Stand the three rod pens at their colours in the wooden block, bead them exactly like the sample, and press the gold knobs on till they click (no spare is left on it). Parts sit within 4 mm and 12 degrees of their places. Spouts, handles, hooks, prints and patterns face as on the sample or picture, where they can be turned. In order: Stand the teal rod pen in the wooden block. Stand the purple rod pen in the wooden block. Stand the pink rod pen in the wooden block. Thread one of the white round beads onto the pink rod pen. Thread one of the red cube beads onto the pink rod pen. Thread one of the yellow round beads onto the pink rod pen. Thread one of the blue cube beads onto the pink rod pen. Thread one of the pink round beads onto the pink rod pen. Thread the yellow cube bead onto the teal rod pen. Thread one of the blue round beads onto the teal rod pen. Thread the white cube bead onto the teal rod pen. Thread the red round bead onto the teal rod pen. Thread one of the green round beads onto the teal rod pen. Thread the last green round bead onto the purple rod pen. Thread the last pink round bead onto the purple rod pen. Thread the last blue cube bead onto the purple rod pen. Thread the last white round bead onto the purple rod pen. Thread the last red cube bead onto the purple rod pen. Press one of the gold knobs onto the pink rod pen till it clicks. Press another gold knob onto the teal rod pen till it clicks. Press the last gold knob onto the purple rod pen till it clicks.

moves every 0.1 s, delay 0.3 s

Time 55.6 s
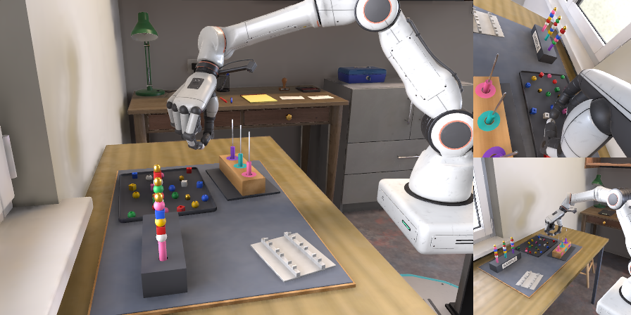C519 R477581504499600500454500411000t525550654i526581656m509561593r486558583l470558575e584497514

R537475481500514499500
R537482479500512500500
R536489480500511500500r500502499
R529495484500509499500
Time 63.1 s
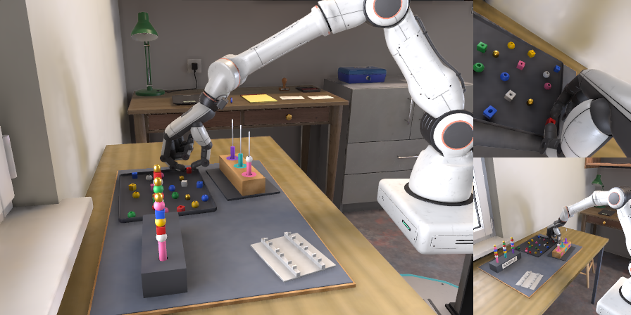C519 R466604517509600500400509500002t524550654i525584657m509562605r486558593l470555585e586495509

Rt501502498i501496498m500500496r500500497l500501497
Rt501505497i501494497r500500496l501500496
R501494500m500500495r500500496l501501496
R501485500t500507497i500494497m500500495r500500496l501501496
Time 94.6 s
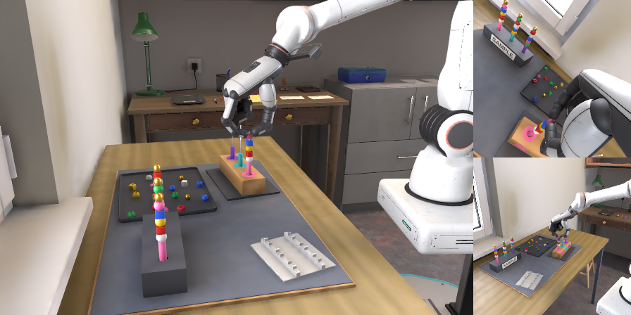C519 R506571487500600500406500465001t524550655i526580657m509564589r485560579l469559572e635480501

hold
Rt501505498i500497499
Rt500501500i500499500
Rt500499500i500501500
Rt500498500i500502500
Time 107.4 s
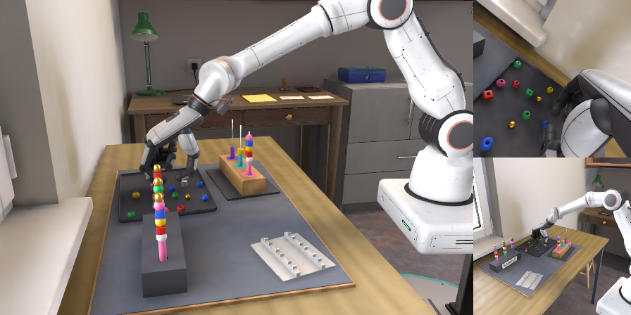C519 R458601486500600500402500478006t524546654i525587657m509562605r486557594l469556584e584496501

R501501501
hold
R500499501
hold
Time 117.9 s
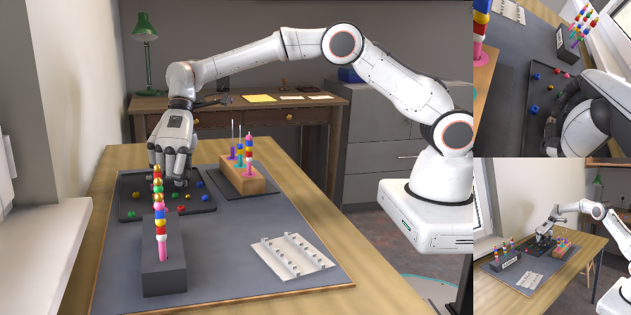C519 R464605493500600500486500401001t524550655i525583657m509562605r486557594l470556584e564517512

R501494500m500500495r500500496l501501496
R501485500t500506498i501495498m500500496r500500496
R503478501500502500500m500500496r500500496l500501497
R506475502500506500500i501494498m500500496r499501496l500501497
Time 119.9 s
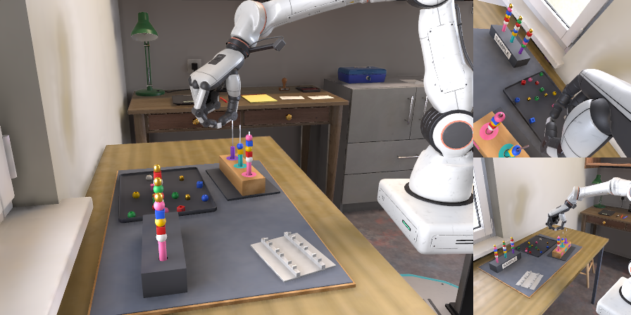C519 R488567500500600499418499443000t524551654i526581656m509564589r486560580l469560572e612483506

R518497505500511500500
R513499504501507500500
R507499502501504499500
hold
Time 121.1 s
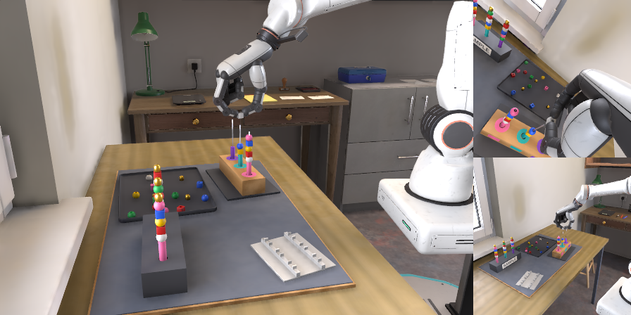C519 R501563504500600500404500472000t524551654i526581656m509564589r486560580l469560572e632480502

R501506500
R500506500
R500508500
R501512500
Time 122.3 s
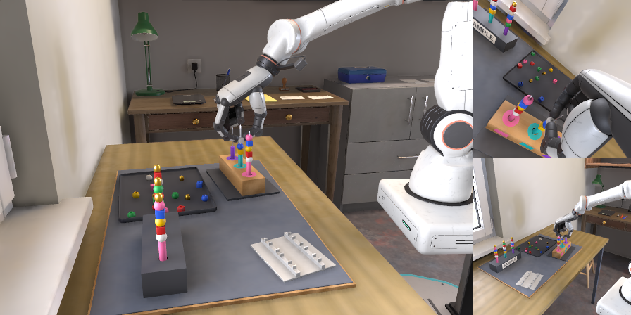C519 R501579502500600500404500472000t524551654i526581656m509564589r486560580l469560572e628481503

R501500500t501504499i501495497
Rt500501500i500498499
Rt500499500i500501500
hold
R500498501t500498499i500502500
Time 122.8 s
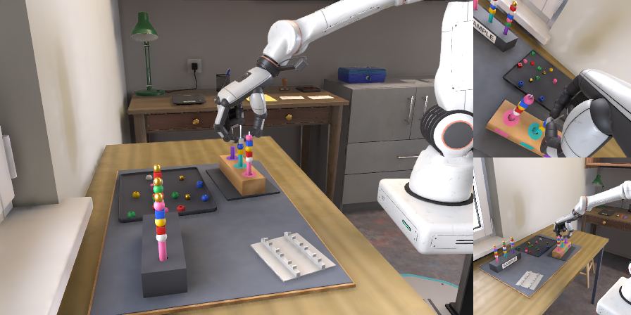C519 R501579502500600500404500472001t525551654i526581656m509564589r486560580l469560572e628481503

R500495501t500498500i500502500
R501488500t500497500i499503500
R501479500t500498500i499503500m500499503r500499502l500499502
R500469499t500499500m500498509r500499505l501498505
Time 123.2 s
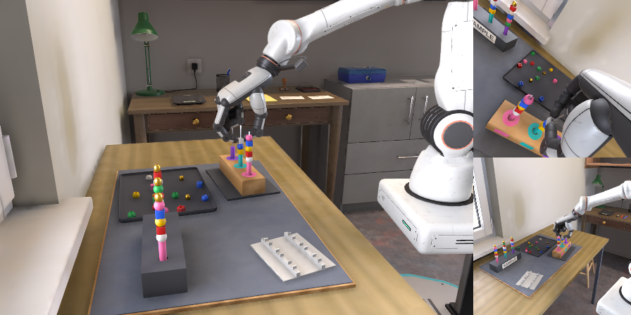C519 R501579503500600500404500472003t524549654i526583657m509564589r486560580l469560572e628481503

R496465497i500501500m500497511r500499505l501496506
R483479486m500498510r500498509l501498507
R470502474m499500507
R464520468500499500500m499500503r500499506l500500504
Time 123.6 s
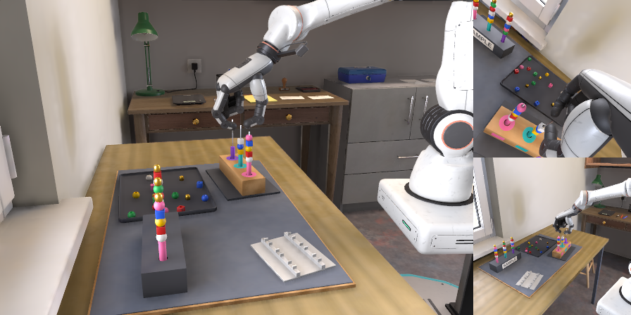C519 R501568502500600500404500472006t524547654i525587657m509562595r486559583l469558575e630480502

R464526468m500501503r500500503
R465528469500499501500r500500503l501500502
R465528469m500501502l501500502
R464528469499499501500
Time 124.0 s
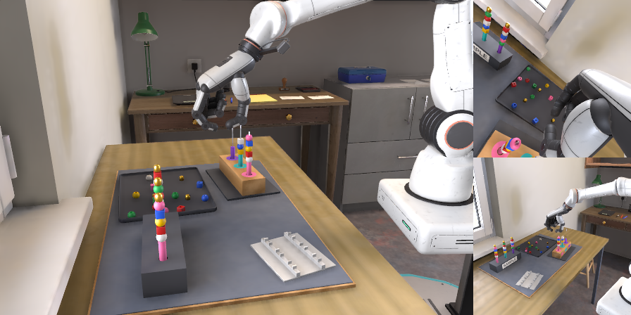C519 R488570491501600500404501471006t524547654i525587657m509561603r486557591l469556582e620481502

R465528469
R465529469499499502500m500500501
R466528469
R469525472
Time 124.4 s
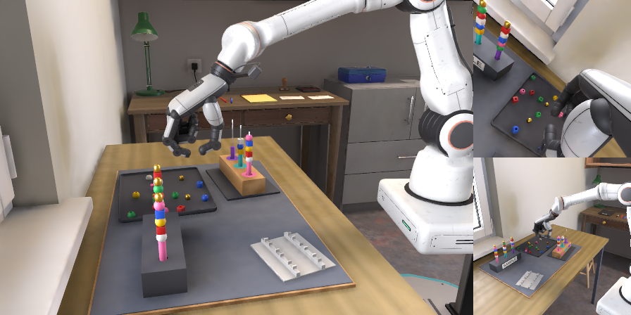C519 R472582478502600501405502470006t524547654i525587657m509562605r486557594l470556584e602486500

R472522475499499502500
R480516483
R487510489
R494504495
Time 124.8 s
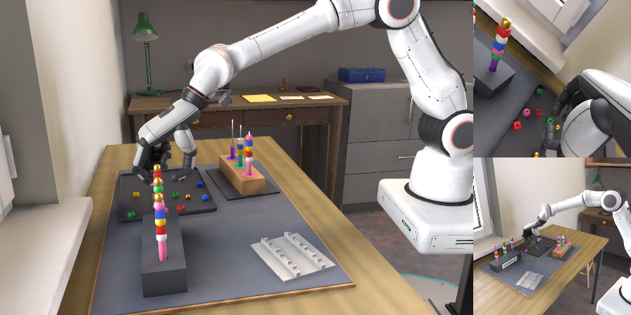C519 R458594465502600501405502469006t524547654i525587657m509562605r486557594l470556584e585495495

hold
R501499500500500501500
hold
hold
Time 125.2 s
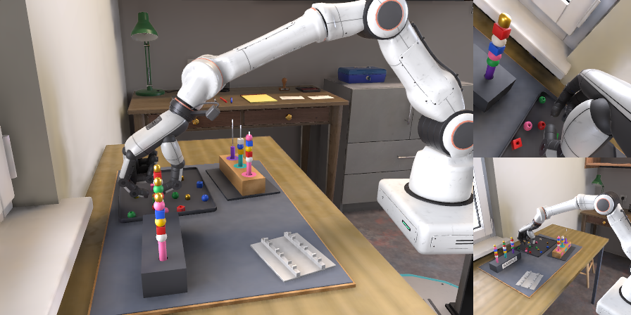C519 R452598461501600500405501468006t524547654i525587657m509562605r486557594l470556584e579501493

R502504499
R502508498
R502511497
R502511498
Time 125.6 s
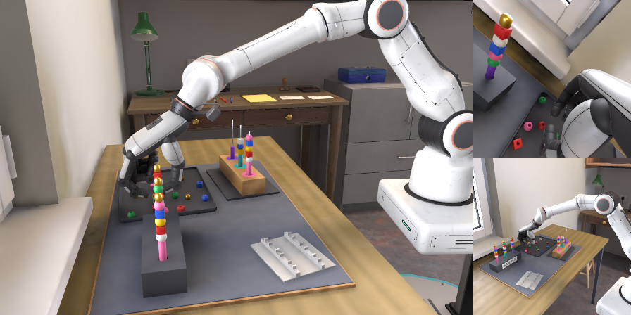C519 R452598460500600500405500468006t524547654i525587657m509562605r486557594l470556584e579501493

R502510499
R501507500
R501503501
R501501501
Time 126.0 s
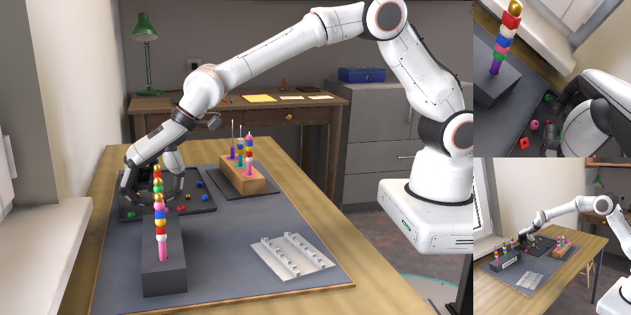C519 R453603459500600500405500468006t524547654i525587657m509562605r486557594l470556584e578501492

hold
hold
hold
Rt500504501i500495500
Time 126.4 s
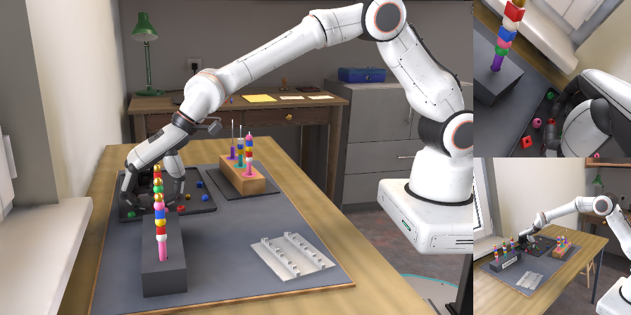C519 R453605459500600500405500468006t524547654i525587657m509562605r486557594l470556584e577502492

hold
Rt500504500i501495500
Rt500504500i501494500
Rt500499499i500499499
Rt500501499i500498498m500500499r500500499
Rt501503497i501496497m500500496r500500496l501500497
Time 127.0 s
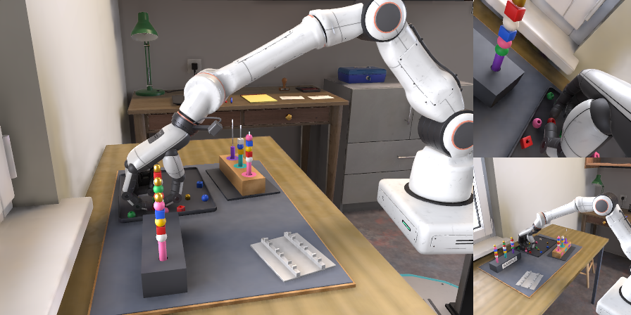C519 R453605459500600500405500468001t524550655i525583657m509562605r486557594l470556584e577502492

Rt501503498i501497498m500499495
R500494501t501504498i501496498m500500495r500500496l501501496
R501485501t500505498i500495498m500500495r500500496l501501496
R504476504t500503499i500497499m500500495r500500496
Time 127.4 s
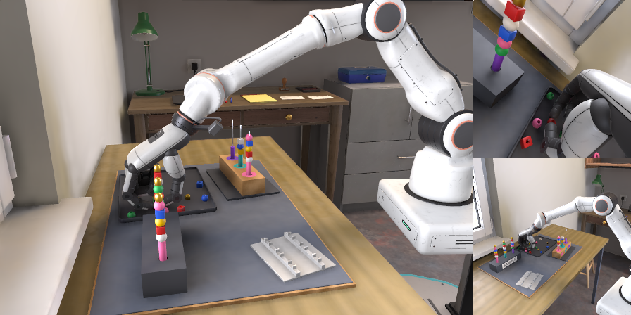C519 R453605459500600500405500468000t524550654i526582656m509562604r486557593l470556583e577502492

R511474510m500500496r500501496l500501497
R519474518500499500500m500501497r500501497l500501497
R527474525m500501497
R532473530500499499500t500504499i501496499r499502498
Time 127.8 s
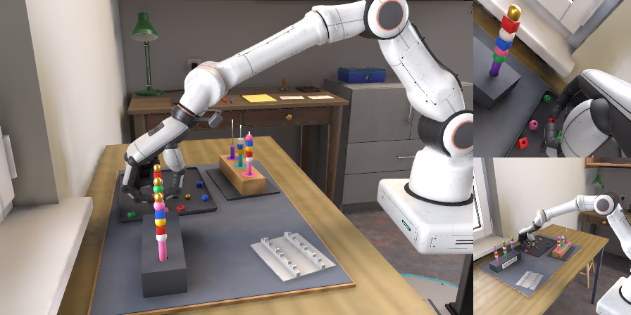C519 R454599460500600500405500468000t525550654i526582657m509562597r486557587l470557578e579500492

R533473530500498499500i501496498m500501497r499501497l500501498
R533473531500498499500t500505498i501495497m500501497r500501497l500501498
R534473532t501506497i501494497m500501497r500501497l500501498
R534473531500498499500t501507497r500502498
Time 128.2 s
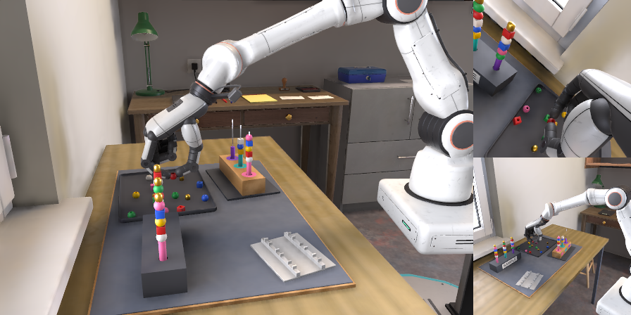C519 R464588470499600500406499467001t525550654i526582657m509562593r486558584l470558576e592491497

R534473531l500500499
R534473531501498498500m500500499r499502498
R533473530
R532476530500499498500
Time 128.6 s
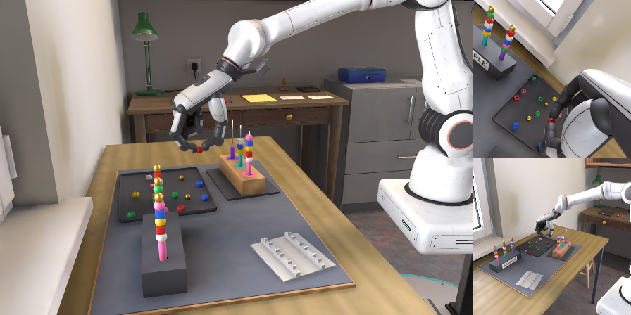C519 R478577483498600500407498465001t525550655i526581657m509564590r486559581l469559573e608484501

R530481528500499498500
R524489523
R517495517501499498500
R510499510
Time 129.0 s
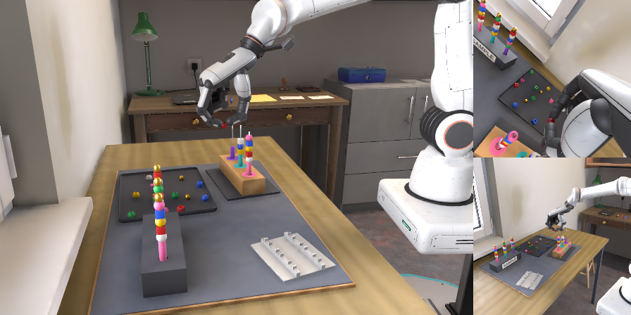C519 R493565496498600500407498463001t525550655i526582657m509564589r485561579l469559573e623481503

hold
Rt500504498i501495497
Rt500502499i500497498m500500501r500500501
Rm500500502r500499502l501499502
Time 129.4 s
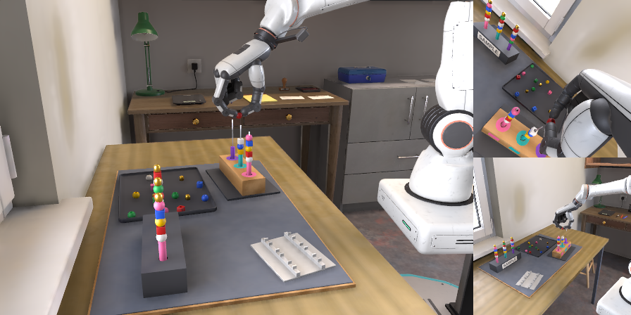C519 R500562503499600500408499462001t525550655i526582657m509564589r485561579l469559572e630480502

R502502499t500503499m500499503r500499503
R503507498m500499503l501499502
R502509497
R501507498
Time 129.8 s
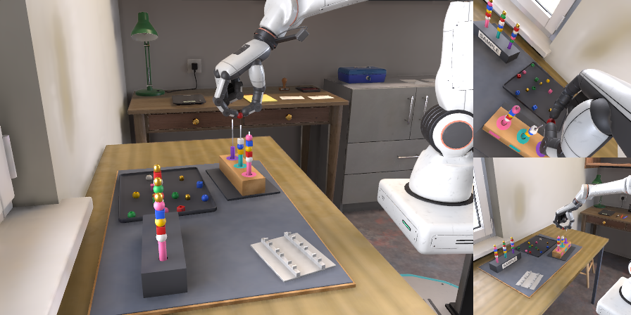C519 R501562503500600500408500462001t525550655i526581657m509564590r485561580l469559573e629480503

R501505499
R501506500
R501507500
R501508500
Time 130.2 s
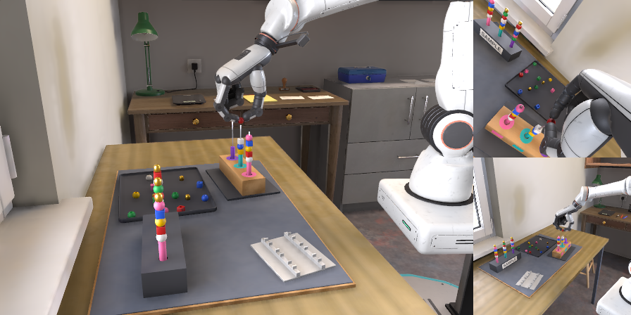C519 R501566502500600500408500462001t525550655i526582657m509563593r485560583l469558575e629480502

R500510500
R500514501
R500514501
R501511501
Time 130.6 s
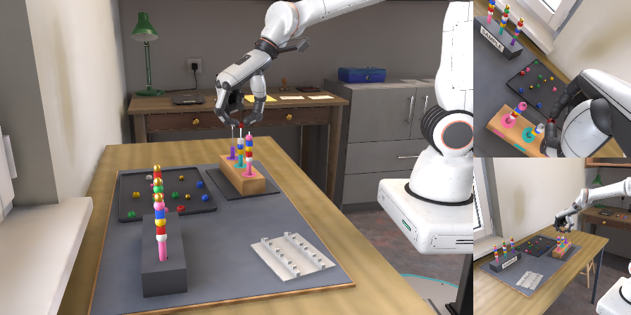C519 R501569502500600500408500462001t525550655i526582657m509563593r485560583l469558575e629480503

R501506500
hold
hold
hold
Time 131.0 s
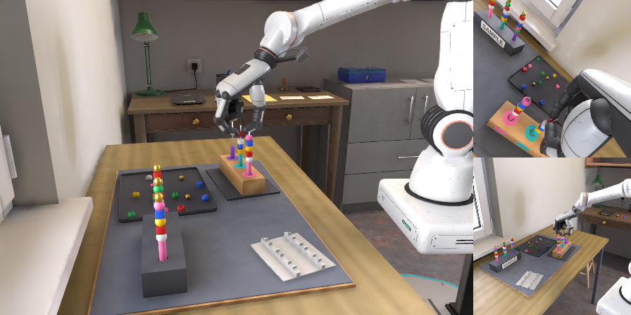C519 R501575502500600500408501462001t525550655i526582657m509563593r485560583l469558575e627481503

R500500501t500501499i500499499
R500501501t500501500i500499500
R501500500t500499500i500501500
R501498500t500498500i500502500
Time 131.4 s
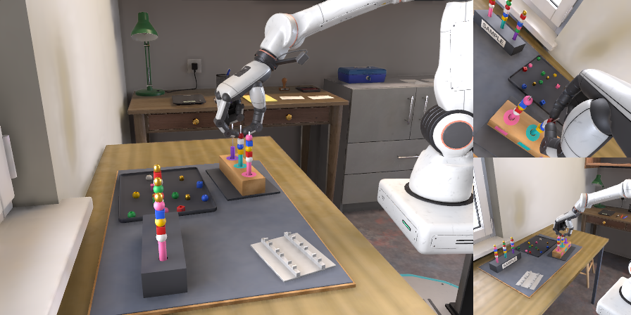C519 R501575502500600500408500462001t525550655i526582657m509563593r485560583l469558575e627481503

Rt500497500i500503500
R500496500t500496500i499504500m500500501r500500501l500500501
R501489500t500498500m500499506r500499503l500500504
R500481500500499501500m500500508l500500504
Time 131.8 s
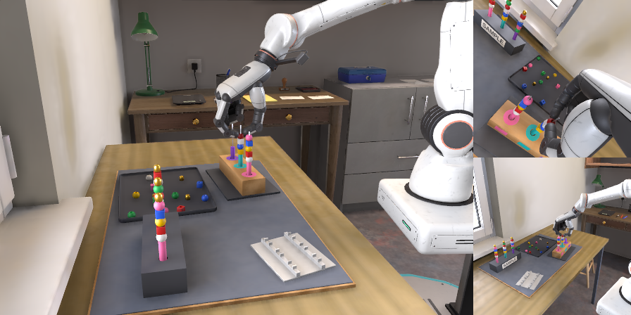C519 R501575502500600500408500462003t525549655i526583657m509563593r485560583l469558575e627481503

R495474497500497501500m500500508r501497506l500500504
R488473492500495500500m500500503r500498505
R474485482500491499500m499500503r500498505l501500502
R464502476500486499500m499500503r500500503l501500502
